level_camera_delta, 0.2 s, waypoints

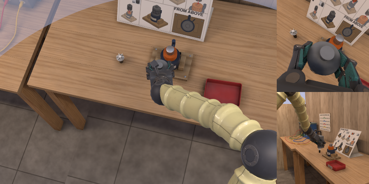R -26 1348 642, -5 69 73, 100 0 7, 67. Camera 1507, -8 92 37, 100 8 0

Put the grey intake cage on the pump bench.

R486546470499498500490
